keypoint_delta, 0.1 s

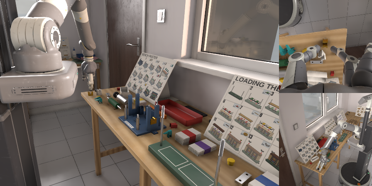R -328 397 1296, -2 100 5, -33 -5 94, 33, tips 0 -29 176, 30 125 157, 0 27 178, -30 122 159. Base. Camera 463, 0 32 95, 100 -2 0

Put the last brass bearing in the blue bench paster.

R499515500t500500500i500499501m500499500r500503497 B500500500
